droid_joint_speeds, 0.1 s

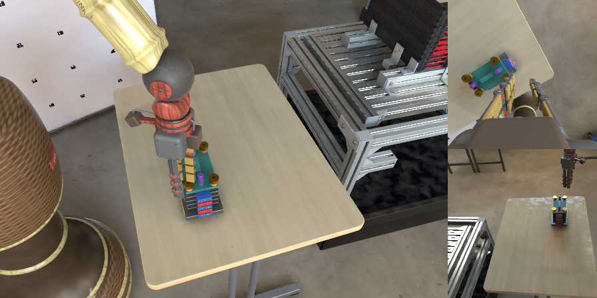R joints 24 17 34 94 -1 35 0, 523 -227 902, 0 -1 -100, -41 -91 1, 35. Torso joints 238. Camera 512 -713 1538, 14 66 -74, 98 -20 1

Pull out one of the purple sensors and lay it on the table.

[-0.27, 0.15, -0.04, -0.17, -0.01, 0.06, 0.57, 0.78, 0.000]
